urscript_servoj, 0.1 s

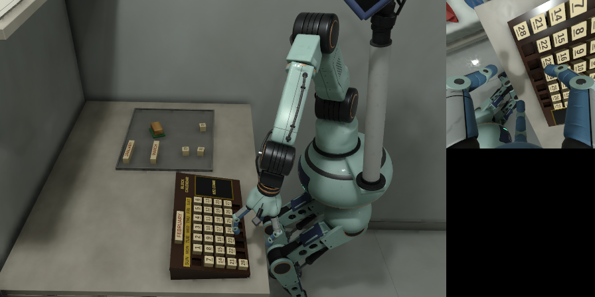R joints -57 23 107 -23 42 126, 275 398 82, 14 1 -99, 60 -80 8, 89, tips 0 -52 147, 46 27 146, -45 27 147. Torso joints 198. Base. Camera 443 1186 960, -7 -80 -60, -100 7 2
servoj([-0.9954, 0.4032, 1.8624, -0.4010, 0.7305, 2.2012])
rq_move(94)
set_thumb([0.000, -0.052, 0.147])
set_index([0.046, 0.027, 0.146])
set_middle([-0.045, 0.027, 0.147])
set_torso([0.198])
set_base([0.000, 0.000, 0.0000])

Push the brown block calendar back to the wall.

servoj([-0.9707, 0.3270, 1.9791, -0.3627, 0.6987, 1.7983])
set_thumb([0.000, -0.052, 0.146])
set_index([0.045, 0.027, 0.146])
set_middle([-0.046, 0.027, 0.147])
